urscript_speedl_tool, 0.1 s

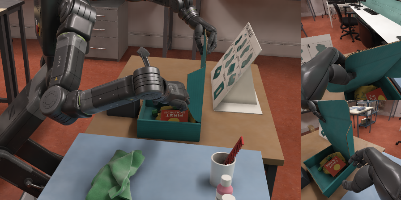R 62 512 1083, -19 73 65, 94 -5 33, 50, tips 15 14 124, 21 79 126, 4 79 125, -13 80 122, -28 82 109. L 208 440 1355, -9 80 -60, -99 0 15, 0, tips 15 -38 125, 20 -50 126, 4 -51 123, -12 -50 120, -27 -50 109. Base. Camera 1468, 1 43 90, 100 -3 0

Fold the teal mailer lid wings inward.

speedl(in_tool([-0.020, 0.065, -0.063, 0.01, 0.18, 0.00]), a=5) # right
rq_move(123) # right
set_thumb([0.000, 0.000, 0.000]) # right
set_index([0.000, 0.000, 0.000]) # right
set_middle([0.000, 0.000, 0.000]) # right
set_ring([0.000, 0.000, 0.000]) # right
set_little([0.000, 0.000, 0.000]) # right
speedl(in_tool([0.000, 0.000, 0.000, 0.00, 0.00, 0.00]), a=5) # left
rq_move(255) # left
set_thumb([0.000, 0.000, 0.000]) # left
set_index([0.000, 0.000, 0.000]) # left
set_middle([0.000, 0.000, 0.000]) # left
set_ring([0.000, 0.000, 0.000]) # left
set_little([0.000, 0.000, 0.000]) # left
set_base([0.000, 0.000, 0.00])
